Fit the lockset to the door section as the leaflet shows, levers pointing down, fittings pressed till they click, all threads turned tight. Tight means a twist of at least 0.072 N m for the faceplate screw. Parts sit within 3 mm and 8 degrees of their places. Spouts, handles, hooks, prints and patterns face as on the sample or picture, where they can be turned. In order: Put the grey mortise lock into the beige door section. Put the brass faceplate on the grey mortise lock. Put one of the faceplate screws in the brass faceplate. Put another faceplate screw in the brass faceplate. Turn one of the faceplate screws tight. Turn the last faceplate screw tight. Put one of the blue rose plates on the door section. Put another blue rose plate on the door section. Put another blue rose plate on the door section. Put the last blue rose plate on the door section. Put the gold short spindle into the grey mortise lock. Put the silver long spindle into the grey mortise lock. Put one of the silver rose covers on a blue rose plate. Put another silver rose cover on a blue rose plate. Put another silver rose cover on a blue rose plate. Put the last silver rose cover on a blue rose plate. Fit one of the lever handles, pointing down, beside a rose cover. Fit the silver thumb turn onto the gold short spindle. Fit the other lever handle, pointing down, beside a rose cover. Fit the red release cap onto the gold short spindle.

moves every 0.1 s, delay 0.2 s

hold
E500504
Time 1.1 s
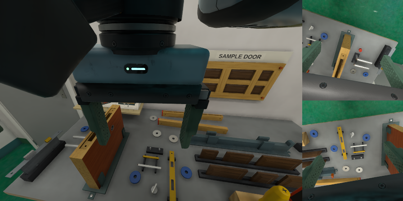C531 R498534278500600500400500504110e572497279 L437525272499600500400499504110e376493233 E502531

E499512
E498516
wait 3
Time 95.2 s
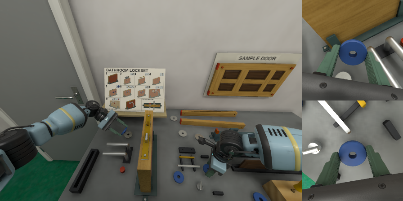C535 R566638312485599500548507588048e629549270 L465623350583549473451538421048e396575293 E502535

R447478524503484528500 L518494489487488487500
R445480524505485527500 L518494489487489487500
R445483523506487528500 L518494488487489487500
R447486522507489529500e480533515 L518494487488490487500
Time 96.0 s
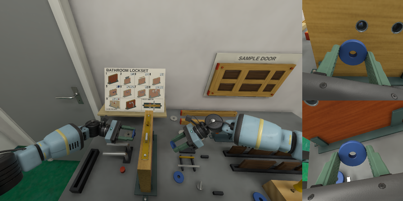C535 R523621331417555491498513599048e616572280 L480617340599508492491514401048e388589280 E502535

R476492509510503528500 L504498497
R485493506508505525500
R493495503506506519500
R498498502504505513500
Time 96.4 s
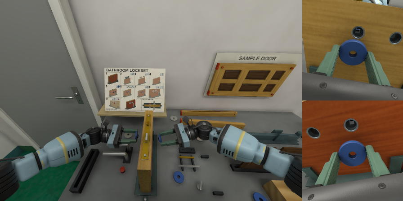C535 R511617336402521496496498600048e609588278 L483616337600500497497509400048e387591278 E502535

R500499501503502507500
hold
R500500500500500500500
R499500499
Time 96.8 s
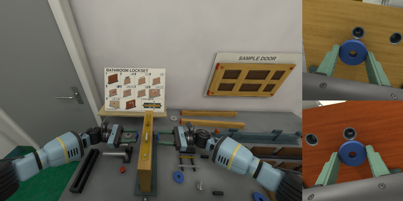C535 R509616337400500503503491600048e605598273 L483616337600500496496509400048e387591278 E502535

hold
R499499500 L502499499
R495491500 L508492497500502500500
R491484499 L513484496500503500500
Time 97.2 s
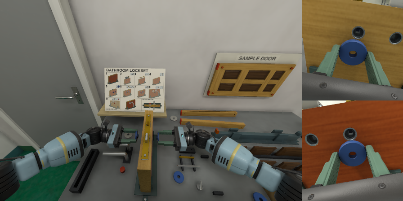C535 R509616337400500503503491600048e605598273 L483616337600500496496509400048e387591278 E502535

R491483499501500500500 L513483496500503500500
R493488499 L511488497
R493494499500500501500 L509494498
R493498500 L508498499
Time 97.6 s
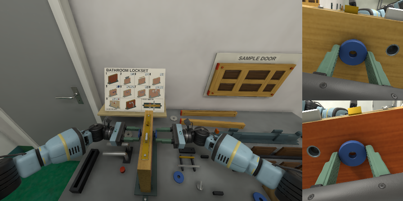C535 R505610336400500503503491600048e606596274 L488611336600501493493509401048e388589280 E502535

R492500500e497498504 L508500500
R491499501e497497505 L508500500
Re497500503 L505500500
R495500499500500500500
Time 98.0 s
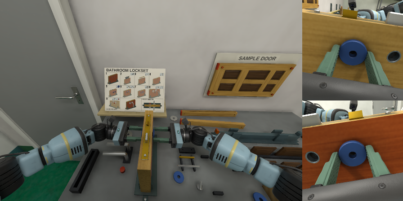C535 R502609337400499503504491600048e605596275 L491610335600500493493509401048e389589281 E502535

hold
hold
R490500499 L510500499
R485500499 L515500499
R482500499 L518500499
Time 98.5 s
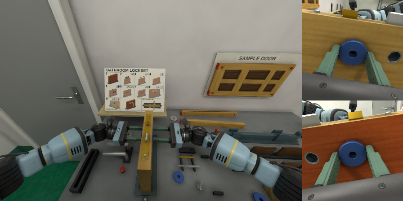C535 R502608337400500504504491599048e605596275 L491610335600500493493509401048e389589280 E502535

R481500499 L520500499
R480500499
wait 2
R491500499 L509500500e504498504
R499500499 L501500500e499496501
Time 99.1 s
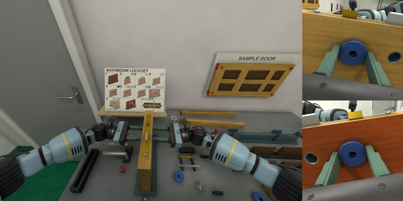C535 R502609337400500504504491599048e604596276 L491610336600500494493509401048e389590281 E502535

R501500499 L499500500
hold
L498500501
R502500499
hold
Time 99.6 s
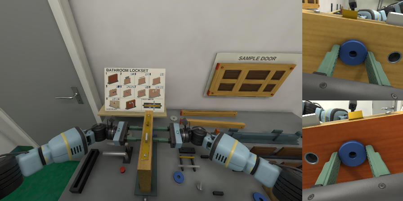C535 R502609337400500504504491599048e604596275 L491610335600500493493509401048e389589281 E502535

hold
R502500499500500500520 L498500500500500500520
hold
L499500500
hold
R503500500500499499506 L495500500499500501506
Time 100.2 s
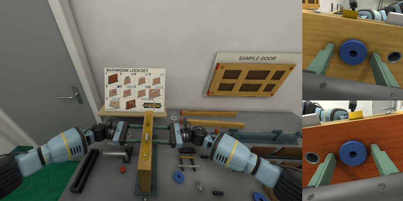C535 R503609336400500504504491599068e605596275 L491610335600500494494509401068e389589281 E502535

R510500500 L486499500499500503500
R512502500500500494500 L479491501496499508500
R507505500499500486500 L477478504492497515500
R503505501499500481500 L477466507490495520500
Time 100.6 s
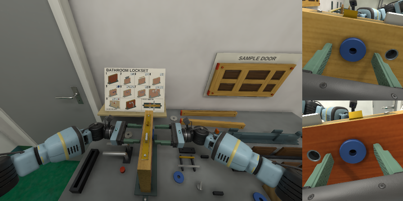C535 R506609336400504504503491600074e607594275 L486608335600506494494506400074e385585279 E502535

R504507502499500480500 L478460509488493523500
R507508502499500480500 L480459509488492523500
R510508504499501483500 L483460509489492522500e493440503
R510507504499501486500 L486465508491492520500e499448503
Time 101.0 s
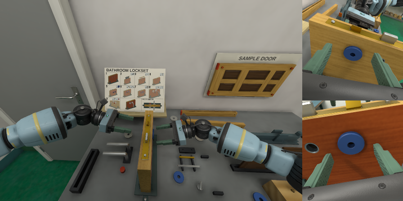C535 R507612337404529503501492600074e611583279 L478595339594534499502491400074e377567280 E502535

R509507503499500489500 L490474506494494515500e502462502
R507504503499500493500 L494484504496496509500
L497493502498498504500
R501500501500500499500
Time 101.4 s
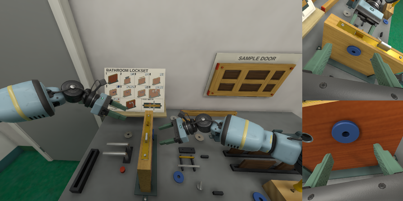C535 R511615339412546504501493600074e612572283 L472582342582557504516483403074e375545281 E502535

hold
hold
hold
hold
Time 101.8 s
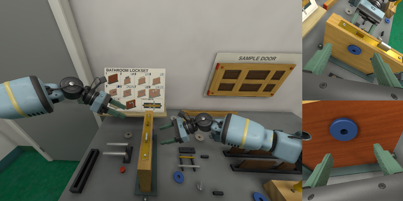C535 R512615339412548504501493600074e612571284 L471581342580559504518483403074e376543281 E502535

B499501494
B497502483
B495505468
B493507455
B491509444
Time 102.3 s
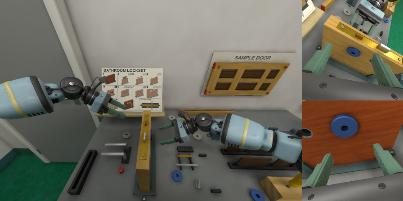C535 R512615339412548504501493600074e612571285 L471581342581559504518483403074e375543280 E502535

B490510436
B489510430
B488511426
B488511428
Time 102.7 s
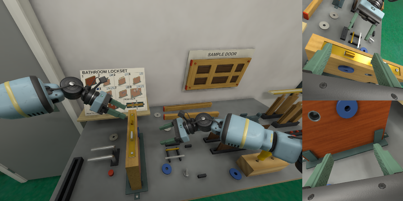C535 R512615339412548504501493600074e612571283 L471581342581559504518483403074e376543281 E502535

B489511432
B491510438
B492508447
B494506459
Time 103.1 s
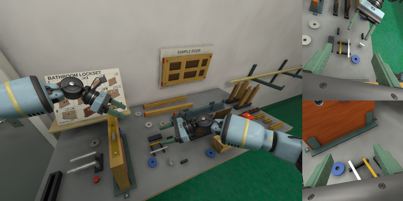C535 R512615339412548504501493600074e611571287 L471581342581559504518483403074e375543279 E502535

B496504472
B498502486
hold
hold
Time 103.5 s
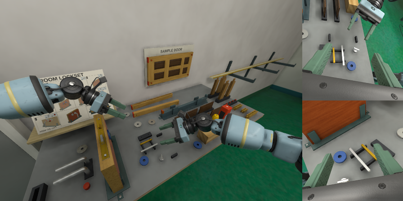C535 R512615339412548504501493600074e612571284 L471581342581559504518483403074e375543281 E502535

hold
hold
R510505502501500494500 L503509498496496505500
R521511504501500488500 L506519495492491511500
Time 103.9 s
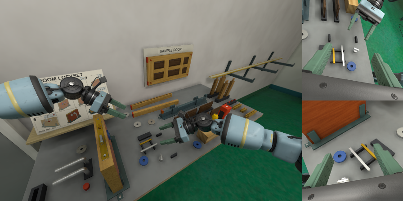C535 R512615339412548504501493600074e612571284 L471581342581559504518483403074e376543281 E502535

R533515507502500482500 L511529492489486515500
R542520508502500476500 L514538489486482518500
R547521509502498474500 L515544488485481520500
R550522509501497473500 L516546487485480520500e542469524
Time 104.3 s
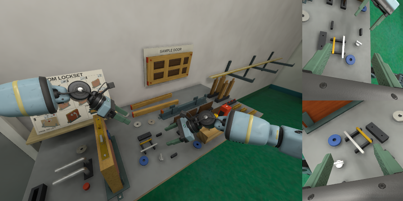C535 R522620341424565505499491600074e614565284 L474591340568573508536475410074e379538284 E502535

R550522509500496473500 L516548485486479520500e548475525
R550521509500496474500 L516550484487479520500e548494526
R550521508500495474500 L516552483488478520500e548513527
R549520508500493474500 L517552483489477520500e551520525
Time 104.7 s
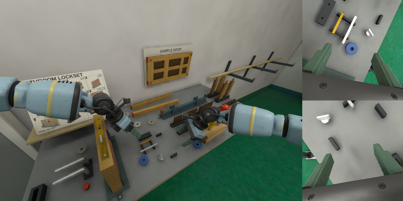C535 R547630345459591503490492599074e613553287 L482614333537593507572476434074e400527296 E502535

R543516508500493477500 L517546484491479519500e554518521
R536513507500494482500 L515541486494481517500e548523516
R527511504500495486500 L511533488496485513500e536523510
R519505504500497490500 L508522492498489509500
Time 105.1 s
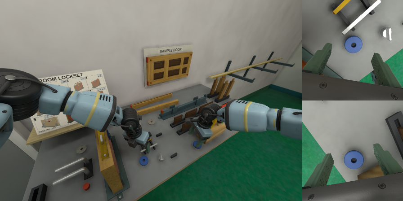C535 R566638348491600500479498598074e608551290 L488634326508600501592493463074e422536305 E502535

R509503501500498495500 L503511496
hold
L500500500500500500500
hold
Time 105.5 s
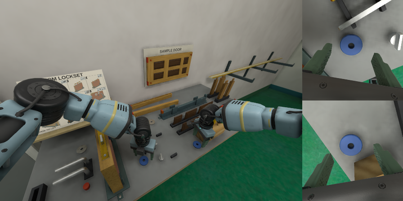C535 R571640349500600500476500597074e607550291 L491641324500600500596500472074e429540307 E502535

hold
hold
R500506499500500500491 L499506500500500500491
R500513498 L498513499
R500517498 L498518498e498517502
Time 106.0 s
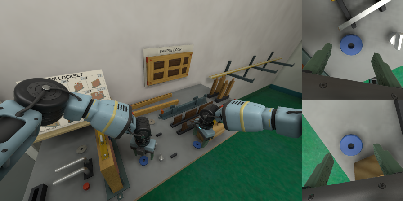C535 R571640349500600500476500597074e607550291 L491641324500600500596500472074e429540307 E502535

R501516499 L498517499e495521501
R501514499 L498515499
R500510500 L499510501
R499507500 L500508500
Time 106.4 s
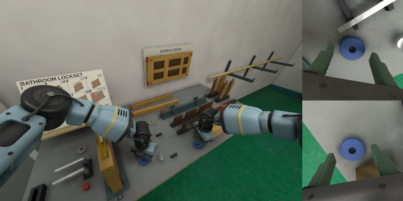C535 R571646348500600500476500597065e606554291 L490647323500600500596500472065e429547307 E502535

R500505500500501500460 L501505500500500500460
R500501500500501500460 L500501500500500500460
R500501500500500500460 L500500500500500500460
R500500500500500500490 L500500500
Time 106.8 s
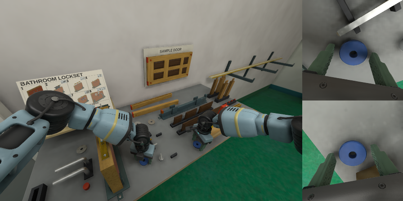C535 R571649348500600500476500597058e605556292 L490651323500600500596500472065e429549308 E502535

R500500500500500500490
R500500500500500500490 L500500500500500500460
L500500500500500500460
L500500500500500500490
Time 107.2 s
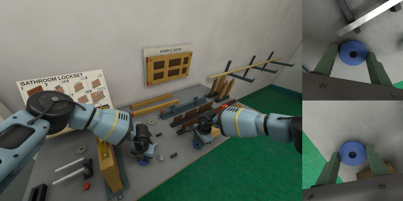C535 R571649348500600500476500597048e605556292 L490651323500600500596500472049e429550308 E502535

R500499500 L500498500500500500490
R500492500 L501486500500500497490
R499485500e502488500 L503470501500500493500
R493484497499499502500 L505453503502501483500
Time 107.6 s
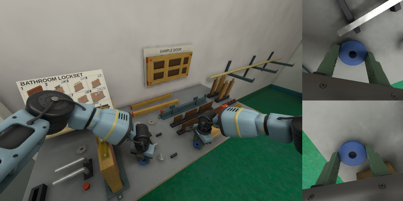C535 R571648348500600500476500597048e606555291 L490648323501600500596499472048e427548307 E502535

R484487493497499505500 L508443504503502474500
R472488489496499508500 L509438507504504468500
R462488486495499510500 L509438508505506467500
R456489482494499512500 L507440508507508467500e446510475
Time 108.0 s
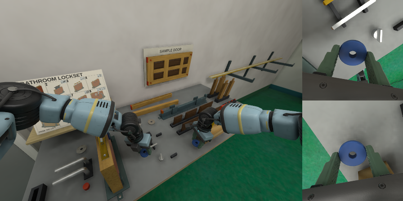C535 R566642346495600498476501597048e606552291 L493629325529596503591473469048e413541304 E502535

R454489481494498513500 L504442506509509467500e452518473
R453489481494498514500 L500445503511508467500
R452488481494498514500 L495447501513508468500
R452490481494499514500 L490451497515507469500
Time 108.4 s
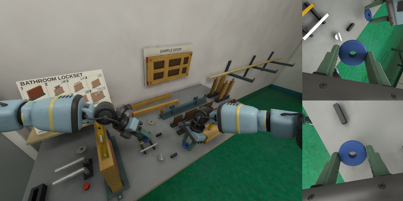C535 R545637338475596488472505596048e605553292 L495600327575566506560436453048e385548291 E502535

R453490482494499515500e493509504 L485452493516506470500
R455489482494498515500 L480455489518505472500
R457489482494498515500 L477460485518504474500
R459489483494498515500 L474464482518503475500e483535462
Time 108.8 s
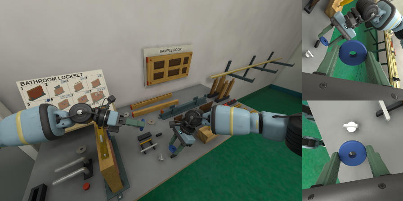C535 R527633331458588480469507595048e603556293 L491581325595531508528429435048e375561280 E502535

R461491484494499515500 L471468479518501477500e486530461
R463491486494499515500 L468470477519500478500e487525459
R466490487495499514500 L464473473520498479500e486515457
R471492488496499513500 L464477473518497481500e486505459
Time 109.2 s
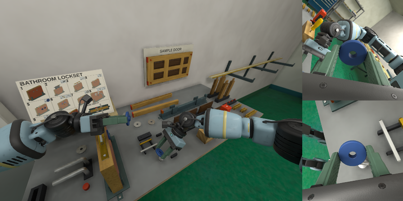C535 R509629323440575472465508593048e599563294 L479565317599494509504444417048e367575263 E502535

R478494490496499511500 L471484477514497485500e489502467
R486495494497499508500 L480490484510498490500
R493499497 L490497493505499495500
L497498498
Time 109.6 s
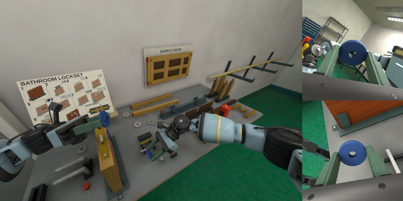C535 R497625319428560466462507592048e596571294 L464556306594466508496467406048e360578245 E502535

hold
hold
B502500500
B512497501
B527494502
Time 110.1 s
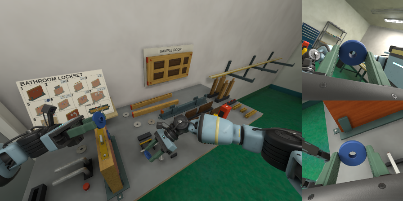C535 R496625319428560465462507592048e595571294 L463555305593465508496469405048e360578244 E502535

B538492503
B540492503
B532493503
B516496502
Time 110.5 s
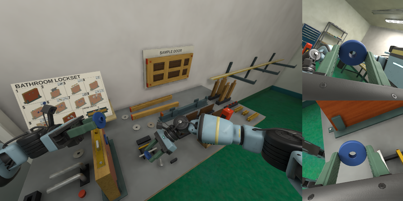C535 R497625319428560466462507592048e596571296 L463556305593465508496468405048e360578245 E502535

hold
hold
hold
L500501503
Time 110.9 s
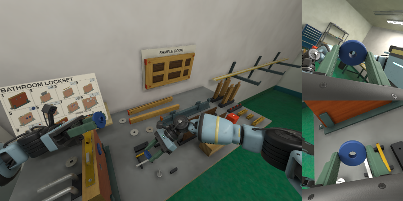C535 R496625319428560465462507592048e595571294 L463555305593465507496469405048e360578243 E502535

hold
L500500500
hold
hold
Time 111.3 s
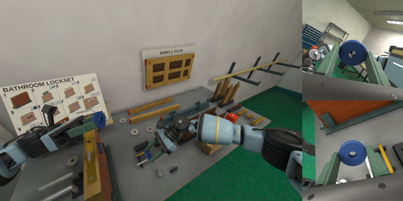C535 R497625318428560465462507592048e595571293 L463556305593465508496468405048e360578243 E502535

hold
hold
Le503508499
Le506517497
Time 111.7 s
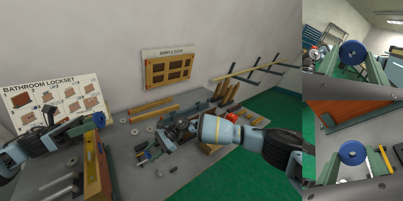C535 R497625319428560465462507592048e595571294 L463556305593465508496468405048e360578244 E502535

Le508521496
Le510522496
L501500499e511523496
Le512523497
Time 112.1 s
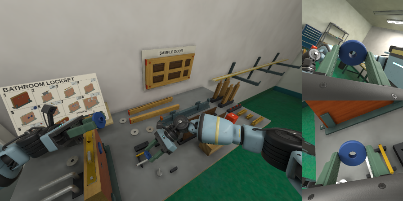C535 R497625318428560465462507592048e596571294 L463555305593465508496468405048e362583242 E502535

L499500499e513523496
R493498498499499503500 L490505496502498499500e510520484
R484496494498498507500 L479513492503494499500e503513468
R475495490497498511500 L469521488505491500500e502512454
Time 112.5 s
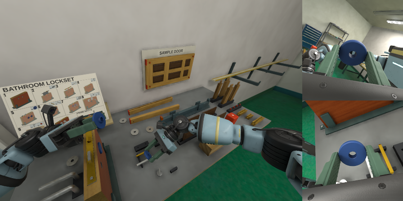C535 R497625318428560465462507592048e595571294 L463555305593465508497468405048e367593240 E502535

R470492489497498514500 L464525485506489501500e509516447
R467490488497497517500 L462529485507487502500e514515443
R464491487496497519500 L462535484507485504500e517511442
R461490486495497520500 L464541484508484506500e520508444
